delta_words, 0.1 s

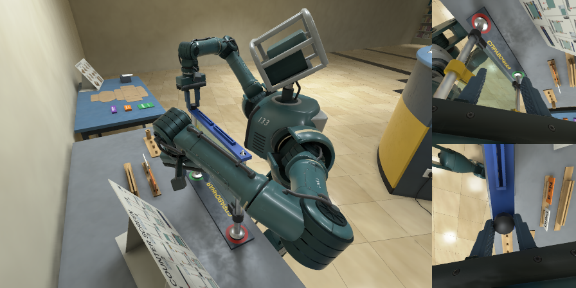R -96 333 859, 2 100 -1, -80 1 -60, 32. L -58 381 463, 12 90 41, -96 1 27, 56. Base. Camera 721, 0 52 85, 100 0 0

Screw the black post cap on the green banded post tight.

R right 1 up 1 near 1 tipaway 1 cw 28 close 5 L right 0 B500500500
